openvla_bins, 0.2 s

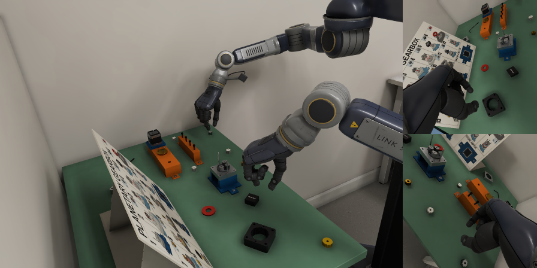R 37 -33 1179, 8 88 47, -66 40 -63, 9, tips 15 30 125, 15 64 126, 6 43 74, -10 40 66, -21 39 59. L 137 106 701, 9 88 47, 87 16 -47, 8, tips 15 -30 124, 15 -64 125, 6 -43 74, -10 -40 65, -22 -39 60. Base. Camera 607, -9 -88 -47

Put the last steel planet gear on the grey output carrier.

125 126 163 130 142 135 23 128 128 128 128 128 128 128 128 128 128 128 128 128 128 128 128 128 128 128 128 128 23 128 128 128 128 128 128 128 128 128 128 128 128 128 128 128 128 128 128
